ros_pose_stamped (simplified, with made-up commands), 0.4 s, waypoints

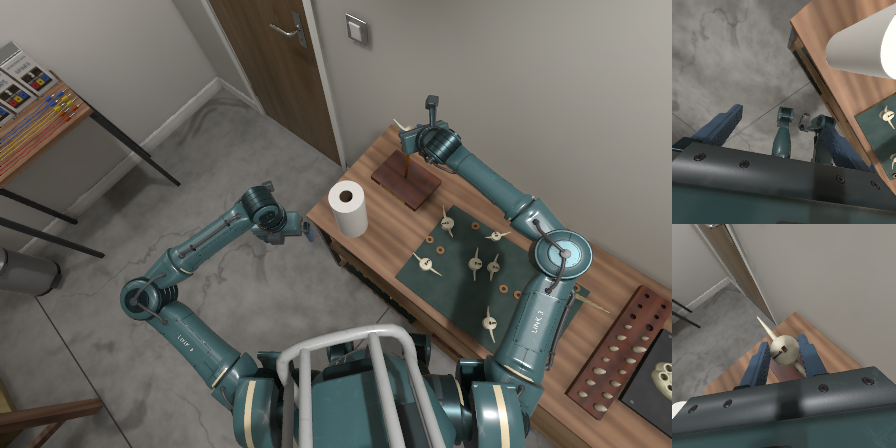R 706 -116 284, 71 23 -66, 31 -95 0, 39. L 418 214 252, 0 0 -100, 0 -100 0, 110. Base. Camera 146 -31 1032, 36 14 -92, 3 -99 -14
right_pose: {position: {x: 0.7059, y: -0.1155, z: 0.2845}, orientation: {x: -0.901, y: -0.140, z: -0.406, w: 0.066}}
right_gripper: {position: 0.0387}
left_pose: {position: {x: 0.4183, y: 0.2141, z: 0.2523}, orientation: {x: 1.000, y: 0.000, z: 0.000, w: 0.000}}
left_gripper: {position: 0.1100}
base: {forward: 0.0000, left: 0.0000, turn_left: 0.000}

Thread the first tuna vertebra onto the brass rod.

right_pose: {position: {x: 0.7060, y: -0.1156, z: 0.1704}, orientation: {x: -0.901, y: -0.140, z: -0.406, w: 0.066}}
right_gripper: {position: 0.0339}
base: {forward: -0.0001, left: 0.0002, turn_left: 0.000}
